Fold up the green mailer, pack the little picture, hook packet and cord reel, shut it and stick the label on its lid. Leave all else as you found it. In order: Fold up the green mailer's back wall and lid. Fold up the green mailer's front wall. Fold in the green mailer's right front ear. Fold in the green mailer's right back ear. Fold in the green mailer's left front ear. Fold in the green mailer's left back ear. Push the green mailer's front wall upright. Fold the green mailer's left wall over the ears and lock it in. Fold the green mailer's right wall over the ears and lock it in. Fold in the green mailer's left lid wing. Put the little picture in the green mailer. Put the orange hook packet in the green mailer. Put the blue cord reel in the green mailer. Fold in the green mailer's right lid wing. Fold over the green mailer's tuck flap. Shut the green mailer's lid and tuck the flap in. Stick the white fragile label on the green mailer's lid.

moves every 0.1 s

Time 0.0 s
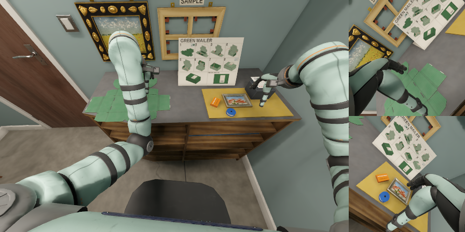C552 R583581338500600500507500600081t513490603i518589604m503590605e619583271 L474581356500600500492500400081t513510603i518411604m503410605e471598294 E504549

R499498499 L499499499
B502503501
B506509502
L497499500 B512518504
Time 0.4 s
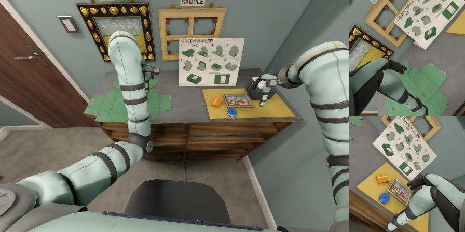C552 R582581338499600500508500600081t513490603i518589604m503590605e617583272 L474581356499600500492500400081t513510603i518411604m503410605e469598295 E504549

B518527506
B523536507
B527543509
B530548510
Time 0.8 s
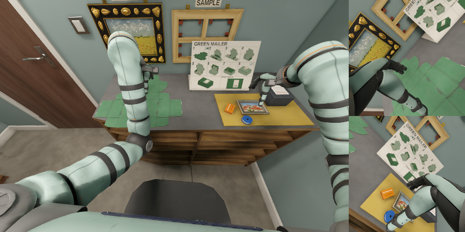C552 R582581338500600500507500600081t513490603i518589604m503590605e621583269 L474581356500600500493500400081t513510603i518411604m503410605e472598293 E504549

B533552511
B535555512
B536555512
B535554512
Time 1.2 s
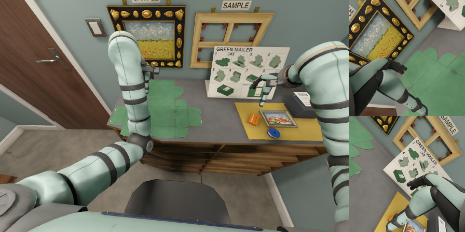C552 R582581338500600500508500600081t513490603i518589604m503590605e619583271 L474581356500600500493500400081t513510603i518411604m503410605e470598294 E504549

B533553512
B531549511
B528543509
B523536507
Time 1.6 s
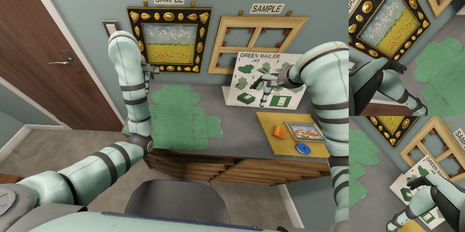C552 R583581337500600500508500600081t513490603i518589604m503590605e620583269 L475581355500600500492500400081t513510603i518411604m503410605e472598293 E504549

B519529506
B514521505
B507511503
hold
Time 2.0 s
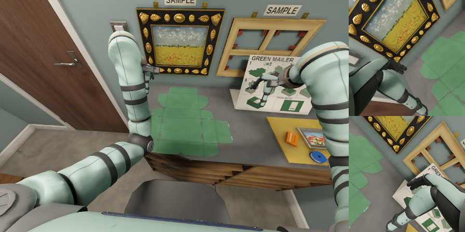C553 R583581337500600499508501600081t513490603i518589604m503590605e621582269 L475581355500600500492500400081t513510603i518411604m503410605e473598292 E504549

hold
hold
hold
hold
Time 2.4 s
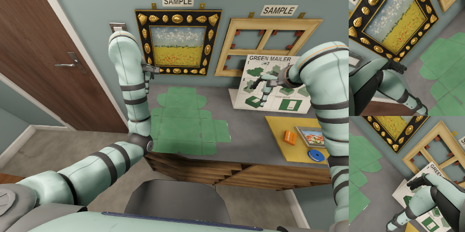C552 R582581338499600500508500600081t513490603i518589604m503590605e618583271 L474581356499600500492500400081t513510603i518411604m503410605e470598295 E504549

hold
hold
hold
hold
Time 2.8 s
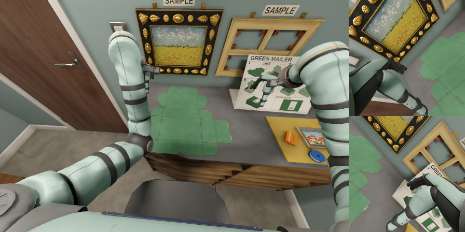C552 R583581338500600500508500600081t513490603i518589604m503590605e619583270 L474581356500600500492500400081t513510603i518411604m503410605e471598294 E504549

hold
E493498
E471494
E443488
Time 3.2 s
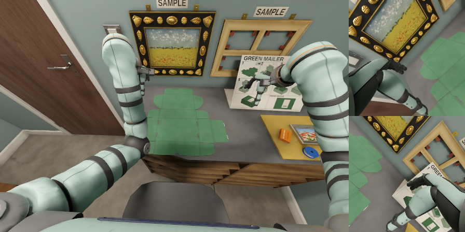C552 R576581342500600500501500600081t513490603i518589604m503590605e616583278 L466581354500600500499500400081t513510603i518411604m503410605e467598292 E501548

E422483
E422483
E444488
hold
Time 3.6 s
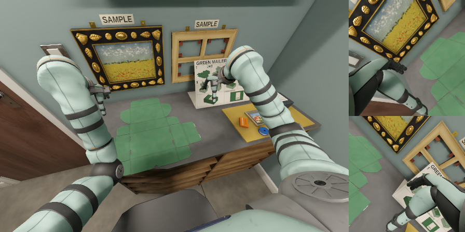C548 R540582358500600500472500596081t513490603i518589604m503590605e598584309 L432582337500600500528500404081t513510603i518411604m503410605e451599278 E483544

hold
hold
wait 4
Lm500503500
Li498500500m500520498
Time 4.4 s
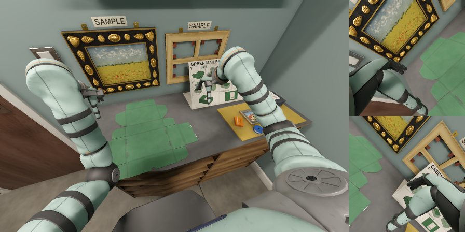C547 R537582359500600500469500595081t513490603i518589604m503590605e596584311 L430582335500600500531500405081t513510603i518411604m503412605e450599277 E482544

Li496500500m500543483
Li496500500m501548463
Li497500500m502531462
Lm502513475
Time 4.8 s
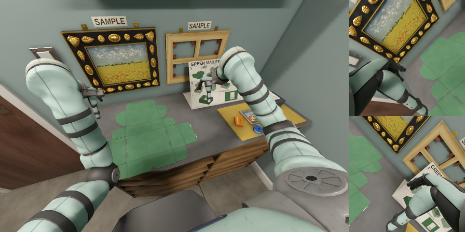C547 R537582359500600500469500595081t513490603i518589604m503590605e596584311 L430582335500600500531500405062t513510603i514411604m505461574e450599277 E482544

hold
Lm500501495
hold
Rm500497500
